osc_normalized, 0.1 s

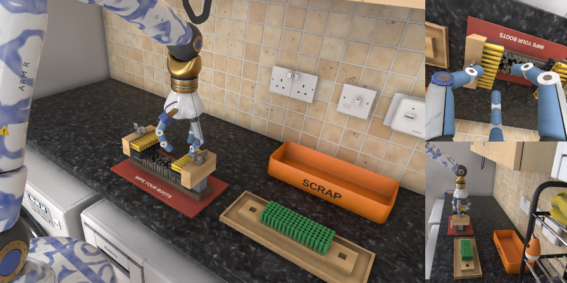R 508 64 132, 1 -1 -100, 26 97 0, 53, tips 0 -32 145, 31 18 146, -31 18 146. Base. Camera 25 -342 526, 71 48 -51, 59 -81 6

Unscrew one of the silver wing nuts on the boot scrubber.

[-0.005, -0.041, 0.001, 0.000, 0.000, 0.000, 0.23, 0.000, 0.000, 0.000, 0.000, 0.000, 0.000, 0.000, 0.000, 0.000, 0.000, 0.000, 0.000]
